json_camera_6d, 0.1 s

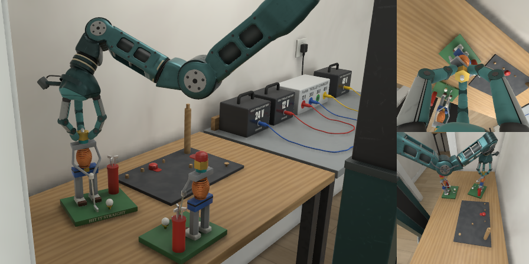R -282 2 1172, -2 94 34, 62 -25 74, 24, tips 0 -21 152, 17 10 152, -17 10 152. Camera 606, 2 -94 -34
{"arm": {"position": [-0.282, 0.002, 1.172], "rotation": [-0.782, -0.224, 0.582, 0.623, -0.250, 0.741], "gripper": 0.024, "thumb": [0.000, -0.021, 0.152], "index": [0.017, 0.010, 0.152], "middle": [-0.017, 0.010, 0.152]}}

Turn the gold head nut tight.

{"arm": {"position": [-0.282, 0.001, 1.171], "rotation": [-0.429, -0.311, 0.848, 0.903, -0.124, 0.411], "gripper": 0.009, "thumb": [0.000, -0.015, 0.149], "index": [0.007, 0.004, 0.148], "middle": [-0.007, 0.004, 0.147]}}
